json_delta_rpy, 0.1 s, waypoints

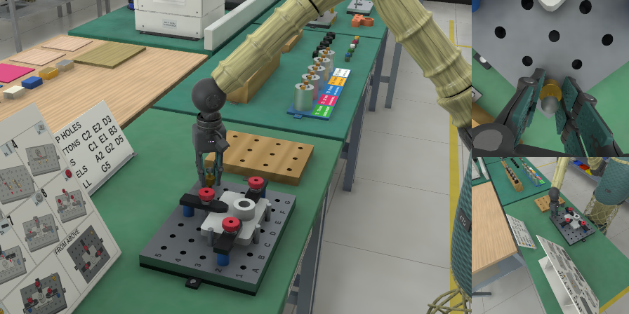R 783 -249 65, -1 0 -100, 98 19 -1, 25. Base. Camera 780 1008 815, -5 -88 -48, -100 4 3

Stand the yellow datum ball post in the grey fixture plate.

{"arm": {"position": {"x": 0.1, "y": -0.2, "z": -8.9}, "rotation": {"roll": -0.4, "pitch": 0.0, "yaw": 0.7}, "grip": 0.17}, "base": {"forward": -0.3, "left": 0.0, "turn_left": 0.0}}
